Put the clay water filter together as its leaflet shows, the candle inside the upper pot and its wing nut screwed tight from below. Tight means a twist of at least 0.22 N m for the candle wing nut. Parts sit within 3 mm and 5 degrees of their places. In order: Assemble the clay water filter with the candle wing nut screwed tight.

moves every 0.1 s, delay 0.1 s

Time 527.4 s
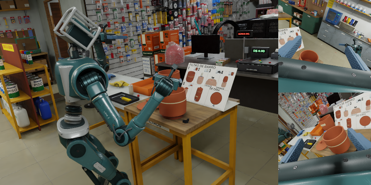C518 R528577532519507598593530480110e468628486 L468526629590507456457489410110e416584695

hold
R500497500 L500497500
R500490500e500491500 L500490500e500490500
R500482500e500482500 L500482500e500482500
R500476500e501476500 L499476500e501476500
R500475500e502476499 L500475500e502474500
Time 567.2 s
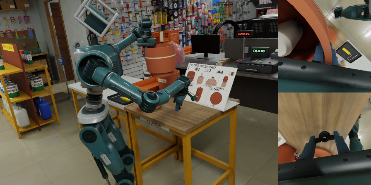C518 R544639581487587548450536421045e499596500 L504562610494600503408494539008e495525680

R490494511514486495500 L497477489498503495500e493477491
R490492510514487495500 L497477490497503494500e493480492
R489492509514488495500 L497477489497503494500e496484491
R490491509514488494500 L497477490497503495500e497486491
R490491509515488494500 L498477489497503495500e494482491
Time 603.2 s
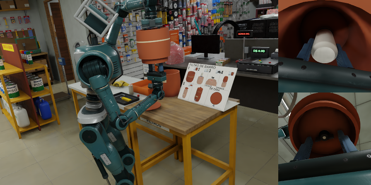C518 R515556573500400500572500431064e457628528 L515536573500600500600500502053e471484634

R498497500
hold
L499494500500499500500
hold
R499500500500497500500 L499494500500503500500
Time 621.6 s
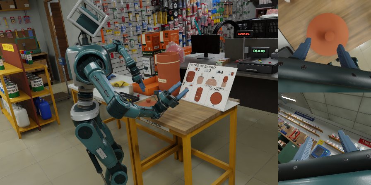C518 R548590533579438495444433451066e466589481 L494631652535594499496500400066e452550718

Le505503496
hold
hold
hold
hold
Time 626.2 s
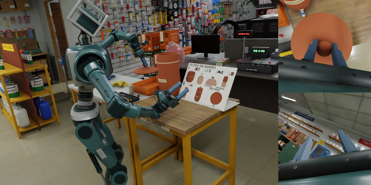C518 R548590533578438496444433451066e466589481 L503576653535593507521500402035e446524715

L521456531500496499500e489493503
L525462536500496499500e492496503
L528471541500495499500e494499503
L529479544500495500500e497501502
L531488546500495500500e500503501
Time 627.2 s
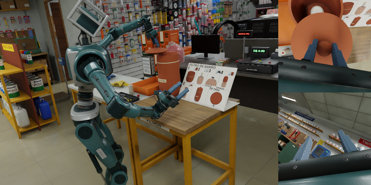C518 R548590533578438496444433451066e466590481 L531555696533594512536499407035e446525715

L521498530
L513498519501498499500
L506498508
hold
L500498499
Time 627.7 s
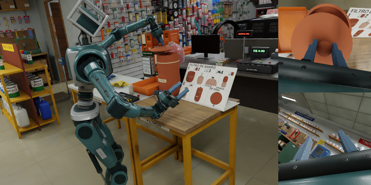C518 R548590533578438496444433451066e466590481 L539556708533593514541499409035e450526713

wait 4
L499498498
hold
hold
hold
L505500502
L512502503
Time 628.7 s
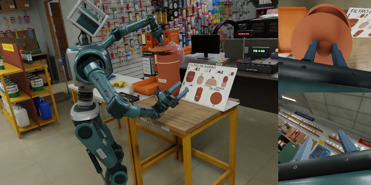C518 R548590533578438496444433451066e466590481 L540556708533593514541499409035e450526713

L522505505
L526507505501499499500
L521510505
L512511503
L504509501
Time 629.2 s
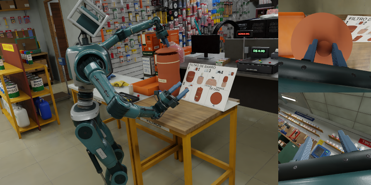C518 R548590533579438496444433451066e466590481 L550561711534593514541499409035e458528707

L501507500
L499506500
L499506500
L499505499
L499503499
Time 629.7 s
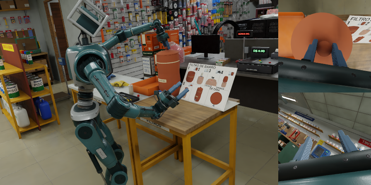C518 R548590533578438496444433451066e466590481 L550565711534593515541500409035e458530708

hold
L500502500
hold
hold
L500504500499500500531
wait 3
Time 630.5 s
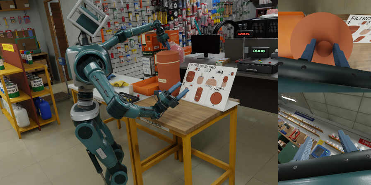C518 R548590533578438496444433451066e466590481 L550566711534593515541499409052e458530708

L500499500
hold
hold
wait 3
L498495499
L495486498
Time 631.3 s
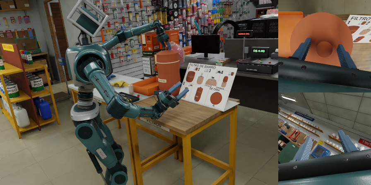C518 R548590533578438496444433451066e466590481 L550565710534593514541499409066e458530708

L490473496e494485499
L485461494
L483453493
L482451492
L484456493
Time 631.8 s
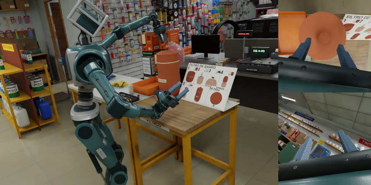C518 R548590533578438496444433451066e466589481 L543545707534593514541499409066e454521707

L488467494
L492480497
L497492499
hold
hold
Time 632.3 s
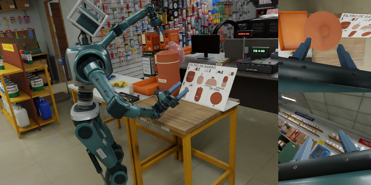C518 R548590533578438496444433451066e466590481 L539535706534593514541499409066e453517705

hold
L500500500
hold
L500500501
hold
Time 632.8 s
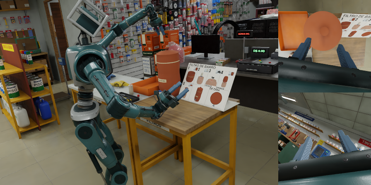C518 R548590533578438496444433451066e466589481 L539535706534593514541499409066e453517705

hold
hold
hold
hold
hold
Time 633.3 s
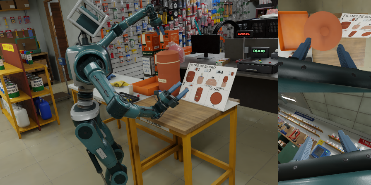C518 R548590533578438496444433451066e466589481 L539535706534593514541499409066e453517705

done
